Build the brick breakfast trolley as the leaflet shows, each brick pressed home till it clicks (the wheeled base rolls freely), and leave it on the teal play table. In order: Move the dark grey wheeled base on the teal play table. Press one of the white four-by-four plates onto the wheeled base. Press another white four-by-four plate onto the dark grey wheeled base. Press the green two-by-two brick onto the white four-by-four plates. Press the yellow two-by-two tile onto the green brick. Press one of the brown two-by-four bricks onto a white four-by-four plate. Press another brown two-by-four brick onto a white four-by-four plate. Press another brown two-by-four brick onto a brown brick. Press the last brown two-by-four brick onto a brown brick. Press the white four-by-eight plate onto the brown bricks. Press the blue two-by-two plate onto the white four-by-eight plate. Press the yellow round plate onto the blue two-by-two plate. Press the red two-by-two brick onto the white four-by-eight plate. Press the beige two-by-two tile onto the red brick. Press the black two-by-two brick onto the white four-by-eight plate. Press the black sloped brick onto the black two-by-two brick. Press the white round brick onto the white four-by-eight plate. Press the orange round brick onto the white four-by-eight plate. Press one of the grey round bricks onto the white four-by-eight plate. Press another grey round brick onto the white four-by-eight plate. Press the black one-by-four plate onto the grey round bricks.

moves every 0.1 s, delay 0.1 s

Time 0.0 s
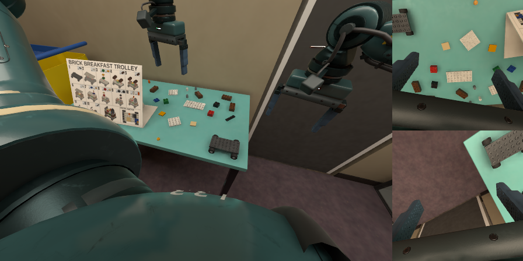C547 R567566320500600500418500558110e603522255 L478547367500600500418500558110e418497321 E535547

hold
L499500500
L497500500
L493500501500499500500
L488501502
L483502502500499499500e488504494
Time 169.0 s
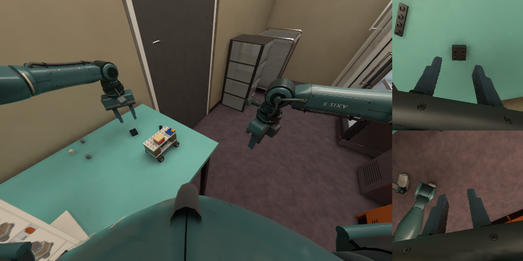C546 R555600328501600500580499560030e617536287 L421603365500600500414500449047e399530296 E497546

L498531502500486500500
L499526501500491500500
L499518500
L500509500
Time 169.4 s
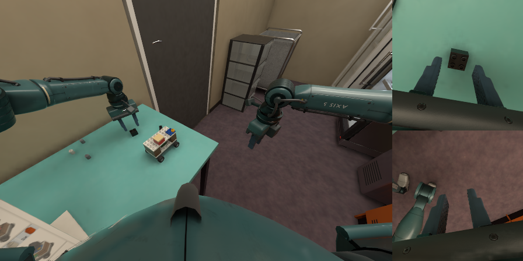C546 R555600328501600500580499560030e617536287 L420614366500600499422500437047e400536298 E497546

hold
hold
hold
L497507502
L495514504501499501500
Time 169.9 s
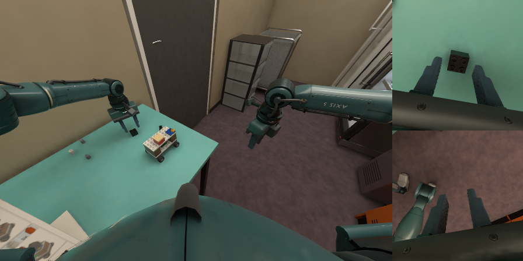C546 R554600328501600500580499560030e617536287 L420615366500600500422500438047e401537298 E497546

L497518503
L499515501500500500500
L500511500
L500507500
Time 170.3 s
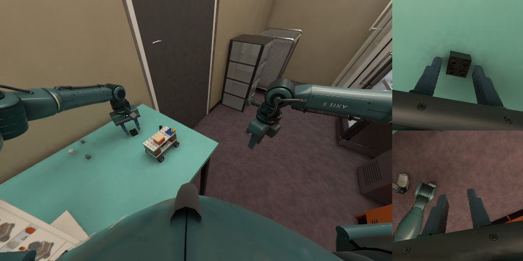C546 R554600328501600500580499560030e617536287 L419622367500600500422500437047e402541299 E497546

hold
hold
L500500500500500500460
L500500500500500500460
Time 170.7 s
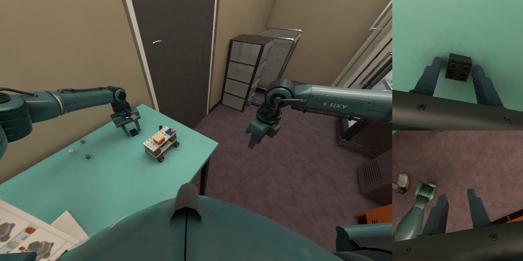C546 R554600328501600500580499560030e617536287 L419623367500600500422500437047e402541299 E497546

L500500500500500500460
L500500500500500500463
hold
hold
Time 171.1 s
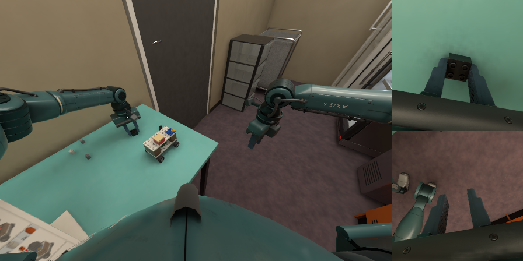C546 R555600328501600500580499560030e617536287 L419623367500600500422500437030e402541299 E497546

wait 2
L500488500
Re499500500 L502476499500499500500e496483498
L512467496500497500500
L523466492500494500500
